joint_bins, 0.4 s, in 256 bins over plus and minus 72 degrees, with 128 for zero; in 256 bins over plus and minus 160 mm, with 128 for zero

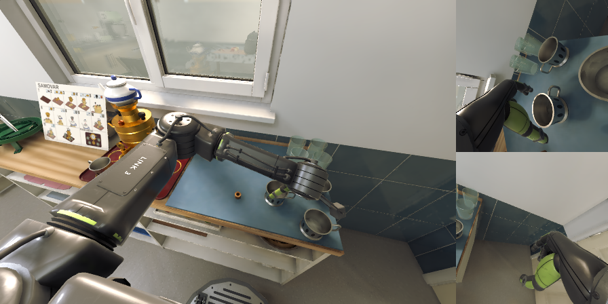R joints 126 93 -85 124 79 -105 53, 341 -442 303, -1 -1 -100, 88 -48 0, 38, tips 15 10 124, 15 84 125, 6 43 74, -10 40 66, -22 39 60. L joints 90 0 -99 99 48 -93 70, 452 -73 94, 15 37 -92, -92 39 1, 96, tips 15 8 124, 24 -102 125, 6 -103 126, -10 -40 66, -21 -39 59. Torso joints 330. Base. Head 14 43. Camera 102 17 544, 71 18 -68, 25 -97 0

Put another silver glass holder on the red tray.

128 128 128 128 128 128 128 101 128 128 128 128 128 128 128 128 128 128 128 128 128 128 128 124 127 124 127 124 130 131 214 128 125 128 128 131 128 128 130 128 128 128 128 128 128 128 128 128 128 128 128 128
